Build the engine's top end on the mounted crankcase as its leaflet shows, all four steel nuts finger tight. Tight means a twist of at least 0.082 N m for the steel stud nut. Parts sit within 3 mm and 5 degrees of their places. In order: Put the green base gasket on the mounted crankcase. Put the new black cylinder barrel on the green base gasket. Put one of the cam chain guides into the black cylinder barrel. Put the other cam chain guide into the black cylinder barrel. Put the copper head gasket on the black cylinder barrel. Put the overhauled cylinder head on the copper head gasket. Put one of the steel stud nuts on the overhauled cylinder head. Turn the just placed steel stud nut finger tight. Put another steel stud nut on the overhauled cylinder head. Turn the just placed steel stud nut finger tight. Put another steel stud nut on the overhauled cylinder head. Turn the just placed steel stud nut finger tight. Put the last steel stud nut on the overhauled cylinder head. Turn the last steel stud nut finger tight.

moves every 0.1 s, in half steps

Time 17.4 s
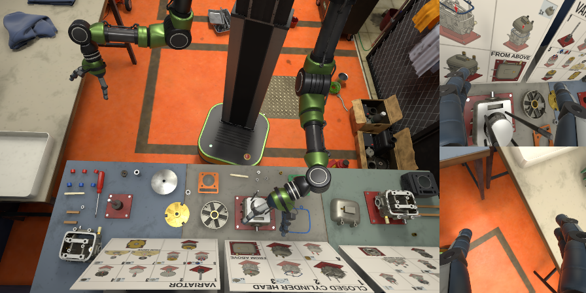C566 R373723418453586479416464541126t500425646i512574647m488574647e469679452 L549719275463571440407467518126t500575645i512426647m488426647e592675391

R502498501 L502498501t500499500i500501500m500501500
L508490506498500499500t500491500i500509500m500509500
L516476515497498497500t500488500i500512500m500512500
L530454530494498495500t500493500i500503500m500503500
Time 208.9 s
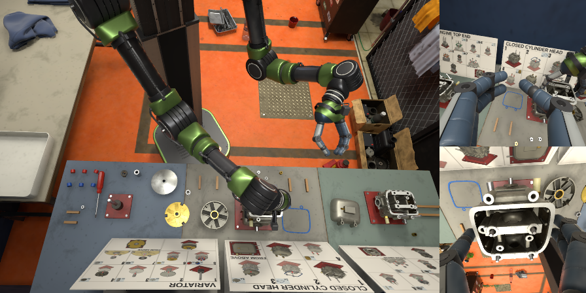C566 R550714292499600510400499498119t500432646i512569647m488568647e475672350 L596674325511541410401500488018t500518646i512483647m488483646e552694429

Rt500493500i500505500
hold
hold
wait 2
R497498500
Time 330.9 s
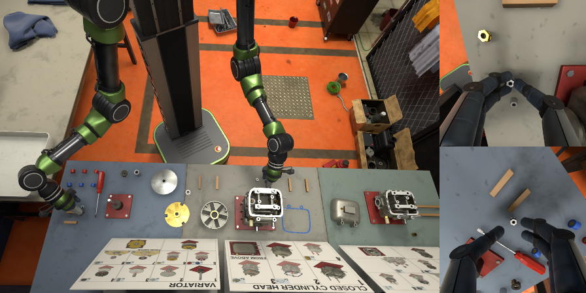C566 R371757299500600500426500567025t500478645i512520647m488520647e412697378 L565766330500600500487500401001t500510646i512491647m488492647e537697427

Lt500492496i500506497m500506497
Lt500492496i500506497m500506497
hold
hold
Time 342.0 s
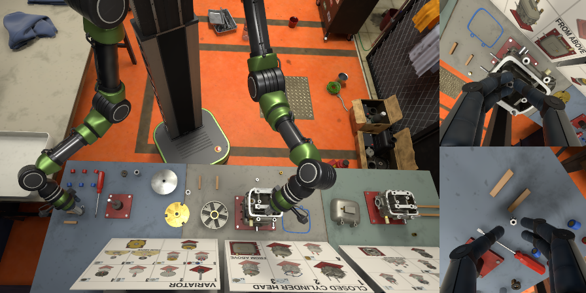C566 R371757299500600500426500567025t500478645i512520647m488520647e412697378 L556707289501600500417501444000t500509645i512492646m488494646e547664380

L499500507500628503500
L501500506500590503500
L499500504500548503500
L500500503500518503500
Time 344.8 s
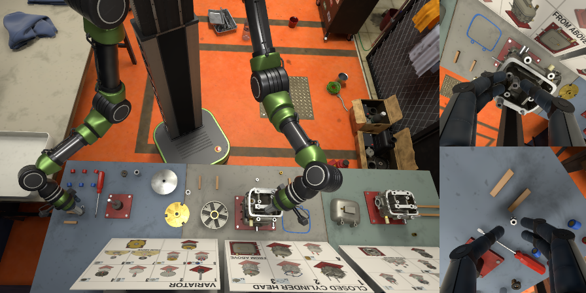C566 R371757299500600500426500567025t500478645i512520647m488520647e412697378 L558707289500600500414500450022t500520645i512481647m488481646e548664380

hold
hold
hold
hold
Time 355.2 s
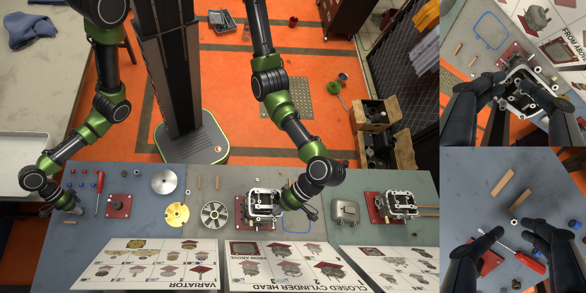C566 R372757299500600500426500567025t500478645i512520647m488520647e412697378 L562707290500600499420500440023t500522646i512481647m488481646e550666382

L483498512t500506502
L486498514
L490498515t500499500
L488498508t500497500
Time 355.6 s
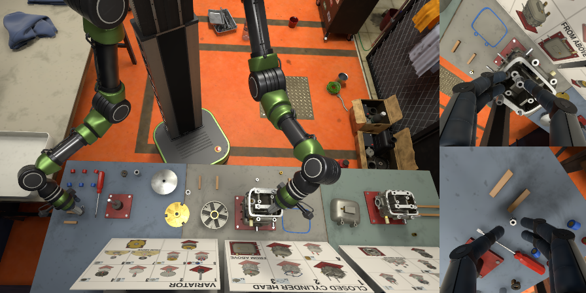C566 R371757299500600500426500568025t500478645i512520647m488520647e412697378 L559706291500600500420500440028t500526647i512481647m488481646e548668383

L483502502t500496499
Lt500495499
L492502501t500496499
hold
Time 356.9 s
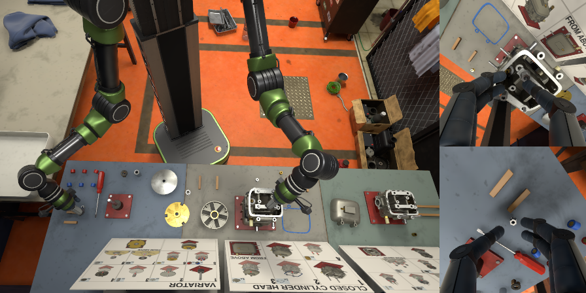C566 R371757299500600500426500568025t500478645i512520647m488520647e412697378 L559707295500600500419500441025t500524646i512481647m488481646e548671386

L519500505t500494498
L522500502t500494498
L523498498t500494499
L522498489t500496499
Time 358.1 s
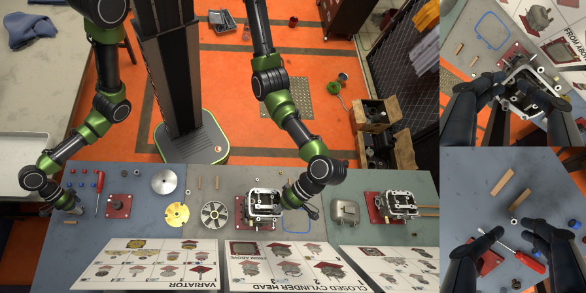C566 R372757299500600500426500567025t500478645i512520647m488520647e412697378 L563707290500600499420500440017t500516644i512481647m488481646e550666382

L482498503t500509502
L482498509t500508502
L483498514t500506502
L488498518
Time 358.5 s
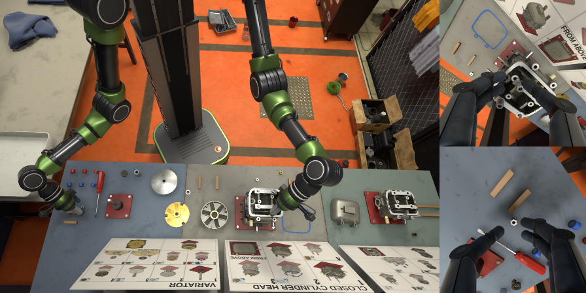C566 R371758299500600500426500568025t500478645i512520647m488520647e412697378 L560707290500600500420500440027t500526647i512481647m488481646e549667383

L492496519t500499500
L497498516t500497499
L500500516t500496499
L503500515t500495499
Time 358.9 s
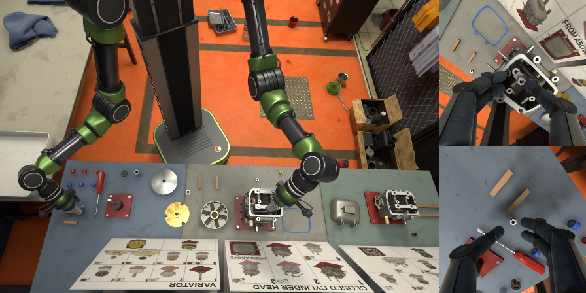C566 R371757299500600500426500567025t500478645i512520647m488520647e412697378 L558707292500600499420500440028t500526647i512481647m488481646e548669384

L504500517t500494498
L507500516t500492498
L511502515t500491498
L515502510t500491498
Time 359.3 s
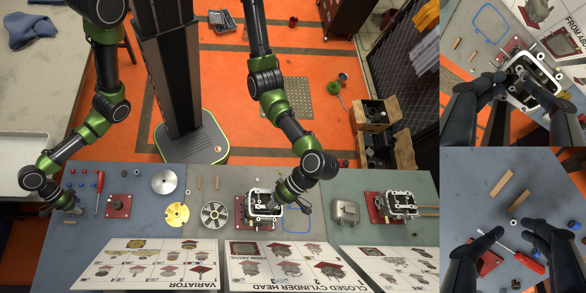C566 R371757299500600500426500567025t500478645i512520647m488520647e412697378 L559707295500600500419500441026t500525646i512481647m488481646e548671386

L519500508t500491498
L522500502t500492498
L524498496
L518498491
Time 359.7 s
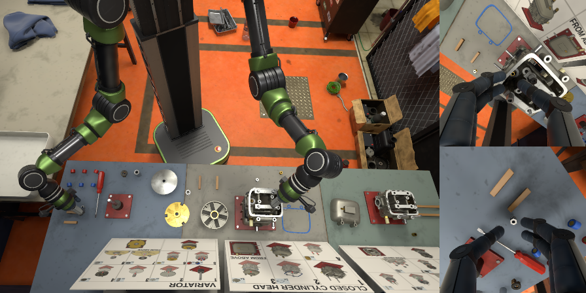C566 R372757299500600500426500567025t500478645i512520647m488520647e413697378 L562707295500600500420500440017t500515644i512481647m488481646e549670386

L512498489t500501500
L506496487t500504501
L500498487t500505501
L495498488t500506502
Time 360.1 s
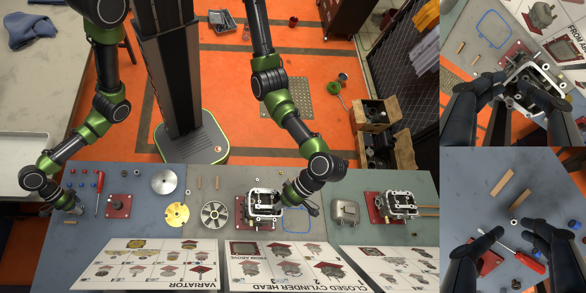C566 R371757299500600500426500567025t500478645i512520647m488520647e412697378 L564707293500600500420500440017t500516644i512481647m488481646e550668384

L492500488t500507502
L488500490t500508502
L485500493t500508502
L483500499t500509502
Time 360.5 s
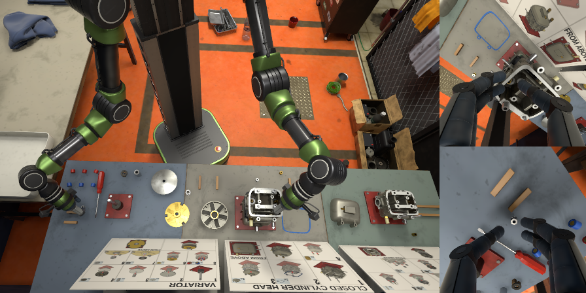C566 R372757299500600500426500567025t500478645i512520647m488520647e412697378 L563707290500600499420500440018t500517644i512481647m488481646e550666382

L481498505
L481498510t500508502
L485498516
L489498517t500501500
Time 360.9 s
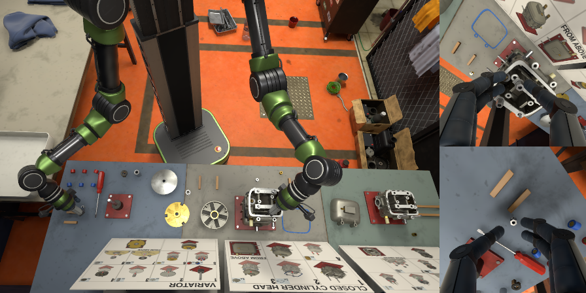C566 R371757299500600500426500568025t500478645i512520647m488520647e412697378 L559707290500600500420500440028t500526647i512481647m488481646e549667383

L493498515t500498500
L490500510t500496500
L483504504t500495499
L486502501t500495499
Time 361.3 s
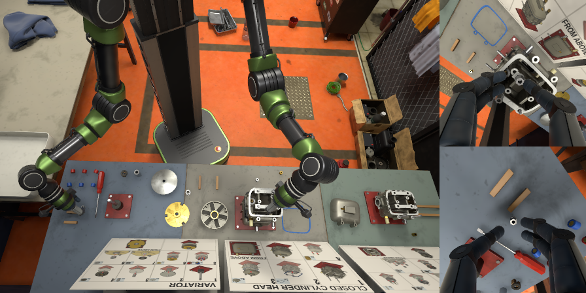C566 R371757299500600500426500567025t500478645i512520647m488520647e412697378 L558707292500600500420500440026t500524647i512481647m488481646e547669384

Lt500496499
hold
hold
hold
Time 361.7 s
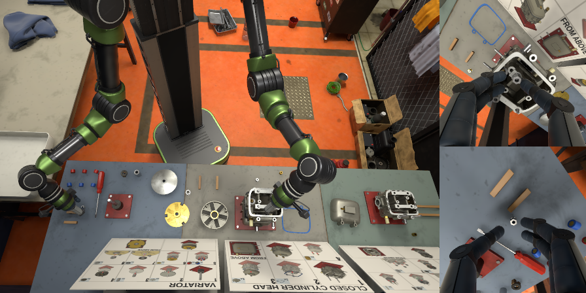C566 R371757299500600500426500567025t500478645i512520647m488520647e412697378 L557707292500600500420500440022t500520646i512481647m488481646e547669384

L498498490500466500500t500497499i500502500m500501500
L495498481502432501500t500494498i500504499m500503499
L495498481502408501500t500498500i500501500m500501500
L500498490499402502500t500501500m500501500
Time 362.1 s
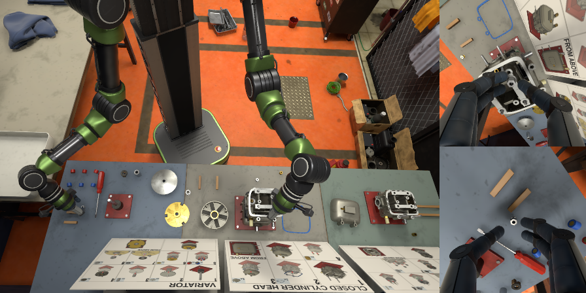C566 R371757299500600500426500567025t500478645i512520647m488520647e412697378 L556707289500600501442501419016t500516645i512484646m488482646e545670385

L503498497498400499500t500502501
L503498503498404499500
L502498501498432499500
hold
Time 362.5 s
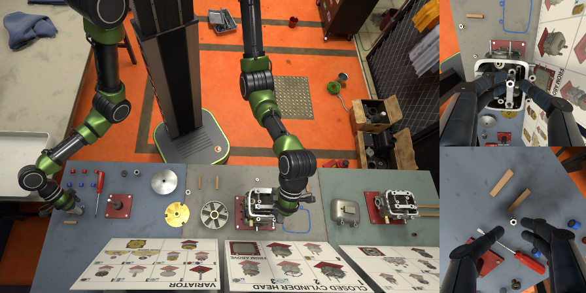C566 R371757299500600500426500567025t500478645i512520647m488520647e412697378 L556707288499600501496501400018t500518646i512483647m488482646e541674387

hold
L502498504498498499500
L502498504
hold
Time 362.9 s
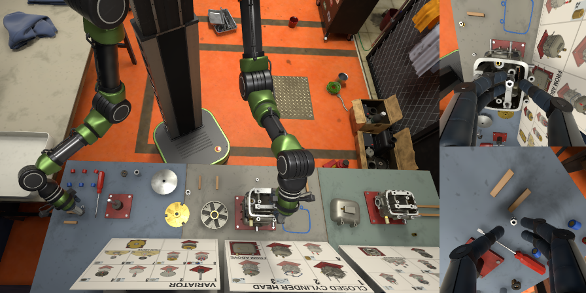C566 R371757299500600500426500567025t500478645i512520647m488520647e412697378 L556707288500600500498500400018t500518646i512483647m488482646e540674388

hold
Lt500495500i500505500m500504500
L501500506500506500500
L501500506500540500500t500495500i500505500m500504500
L501500506500580500500t500495500i500505500m500504500
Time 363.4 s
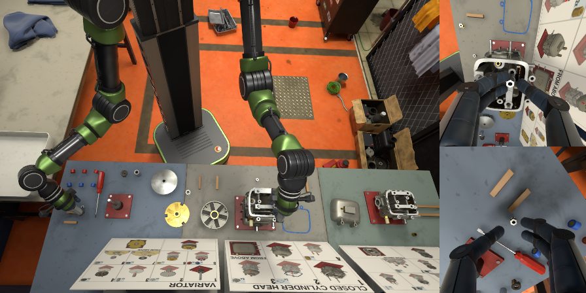C566 R371757299500600500426500567025t500478645i512520647m488520647e412697378 L556707289500600500491500400010t500514646i512487647m488486646e541674388

L499498504500608500500t500495500i500505500m500504500
L497498503500620503500t500495500i500505500m500504500
L497498503500622503500t500500499i500501500m500504501
L498498506500622503500t500497499i500502499m500499500
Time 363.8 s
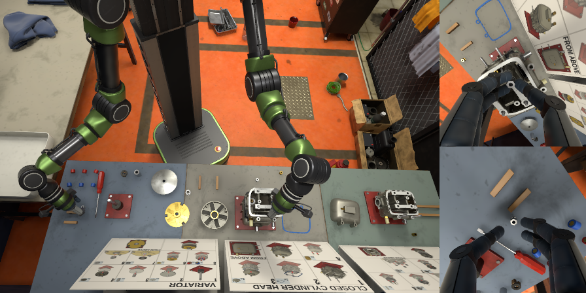C566 R371757299500600500426500567025t500478645i512520647m488520647e412697378 L556708289501600501431501428004t500511646i512491647m488490647e546668383

L498496506499622502500t500493497i500504498m500502499
L501496506499622502500t500490496i500507497m500505497
L501496506500618503500t500488495i500509496m500507497
L501496506500612503500t500489495
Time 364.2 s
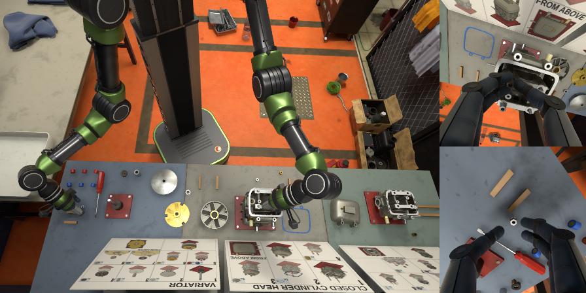C566 R371757299500600500426500567025t500478645i512520647m488520647e412697378 L556708289501600500400501492000t500509645i512493646m488491646e549655374

L501494506500582503500
L501494506500546500500
hold
Lt500491496i500505498m500505498
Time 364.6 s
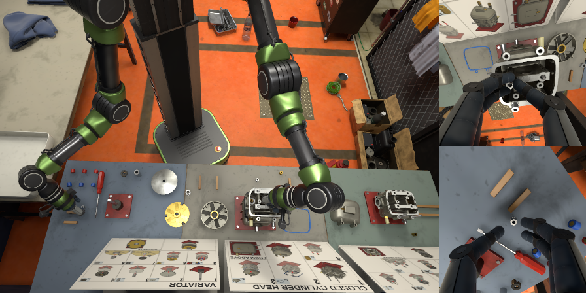C566 R371757299500600500426500567025t500478645i512520647m488520647e413697378 L555708289500600500404500528000t500509645i512494645m488491646e550642368

Lt500490496m500506498
Li500505498
Lt500491496m500505498
Lt500497498i500499500m500501499
Lt500506500i500492501m500495500
Lt500510500i500488501m500492500
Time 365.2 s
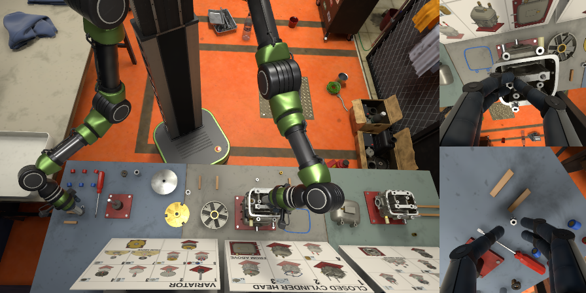C566 R371757299500600500426500567025t500478645i512520647m488520647e413697378 L555708289500600501404500528000t500509645i512494646m488490646e550642368

Lt500510501i500489501m500492501
Lt500506501m500494501
Lt500502500i500498500m500498500
hold
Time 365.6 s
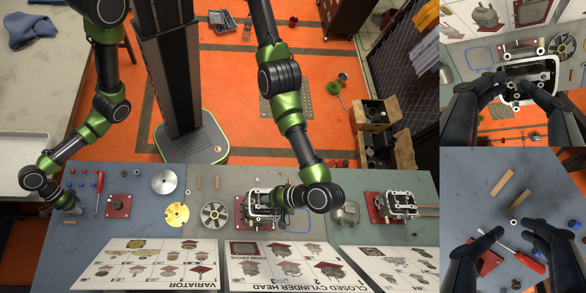C566 R371757299500600500426500567025t500478645i512520647m488520647e413697378 L556707289500600500404500528020t500519646i512482647m488482647e550642368

L501498506500486500500
L501498506500450500500
L502500504500414500500
L502500504499390502500
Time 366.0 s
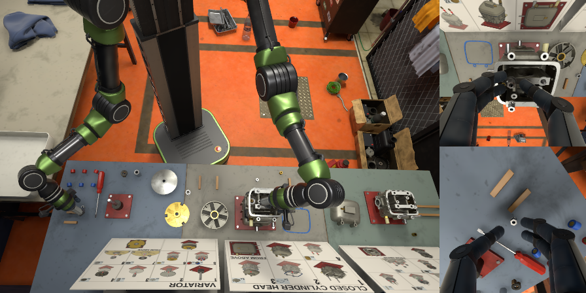C566 R371757299500600500426500567025t500478645i512520647m488520647e413697378 L556708289501600501400501504019t500519645i512482646m488482646e550651372

L500498503499382502500
L499498502499378502500
L499498502497378500500
L499498502497378500500
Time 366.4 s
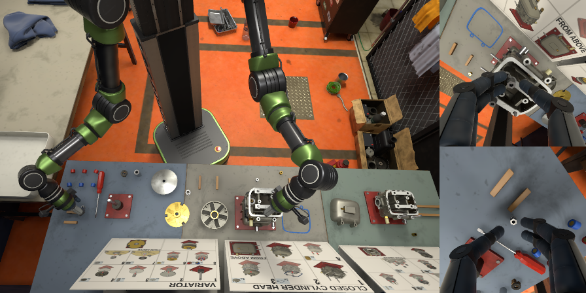C566 R371757299500600500426500567025t500478645i512520647m488520647e412697378 L556707289500600501422501437019t500519645i512482646m488482646e547666382

L502498501497378500500
L503498503497378500500
L503498503498390499500
L502498501498428499500
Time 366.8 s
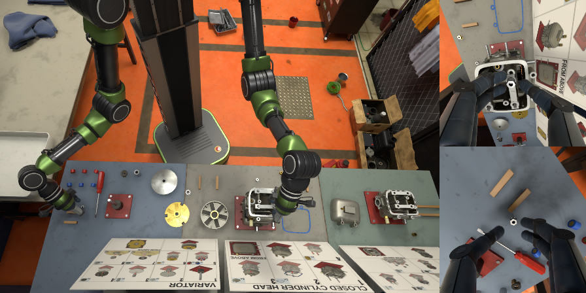C566 R371757299500600500426500567025t500478645i512520647m488520647e412697378 L556708289500600500483500402019t500519645i512482646m488482646e542674388

hold
L500500503500490500500
hold
L502498504
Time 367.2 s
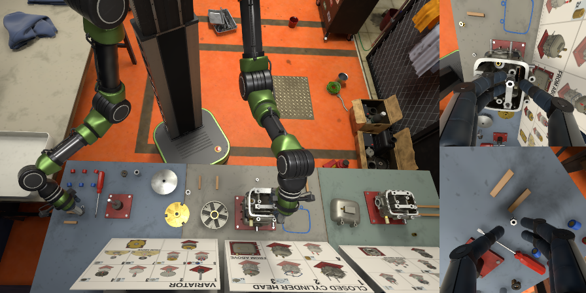C566 R371757299500600500426500567025t500478645i512520647m488520647e412697378 L556707288500600500498500400019t500519645i512482646m488482646e540675388

hold
hold
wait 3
Lt500496500i500505500m500504500
hold
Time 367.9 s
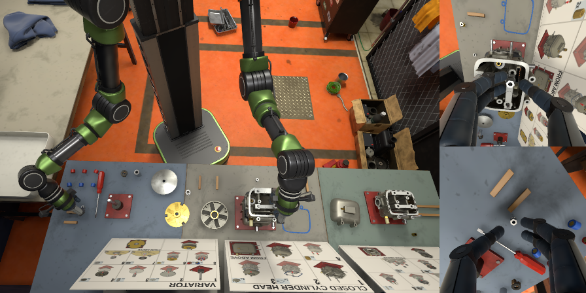C566 R371757299500600500426500567025t500478645i512520647m488520647e412697378 L557707289500600500498500400016t500517645i512484647m488484646e540674388

Lt500496500i500505500m500504500
Lt500495500i500505500m500504500
Li500505500m500504500
Lt500495500i500505500m500504500
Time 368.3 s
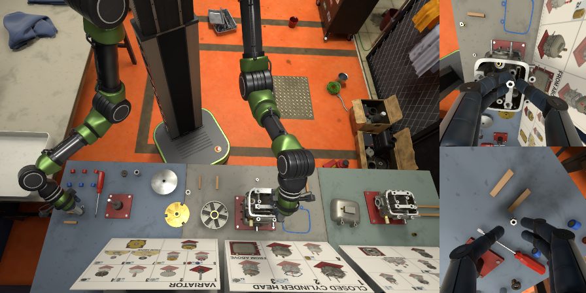C566 R371757299500600500426500567025t500478645i512520647m488520647e412697378 L557707289500600500498500400006t500512645i512490647m488488647e540674388

Lt500495500i500501500m500499500
Lt500499500i500501500m500501500
L500498503t500496498i500504498m500504499
Lt500493496i500508496m500508497
Lt500490495i500510496m500509496
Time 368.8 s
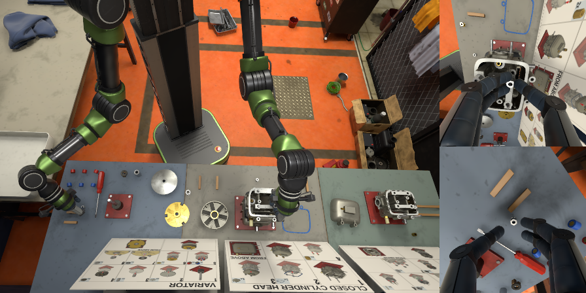C566 R371757299500600500426500567025t500478645i512520647m488520647e412697378 L557707289500600500498500400002t500510645i512491646m488490646e540674388

Li500508497
L500496503500512500500i500508497m500506498
L499496504500548500500i500507497
L498496506500586500500
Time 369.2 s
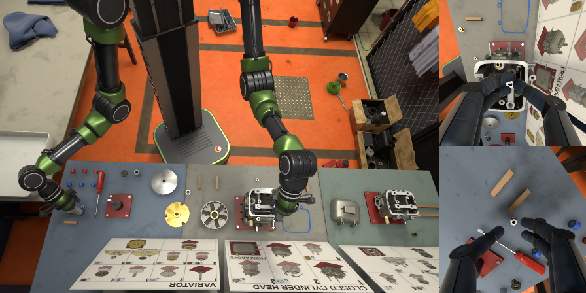C566 R371757299500600500426500567025t500478645i512520647m488520647e412697378 L556707289500600501482501402000t500509644i512493646m488492645e541674388

L498496506499610502500
L498496506499620502500
L498496506499622502500
L499496507499624502500
